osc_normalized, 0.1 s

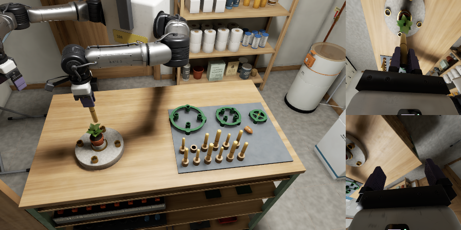R 619 -234 281, 0 0 -100, 0 -100 0, 94. L 599 138 308, 0 0 -100, -86 -52 0, 17. Base. Camera 1030 642 882, -63 -26 -73, -40 92 2

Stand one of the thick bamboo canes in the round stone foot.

[0.000, 0.000, 0.000, 0.000, 0.000, 0.000, -1.00, 0.054, -0.120, -0.045, 0.000, 0.000, 0.000, 1.00, 0.000, 0.000, 0.000]
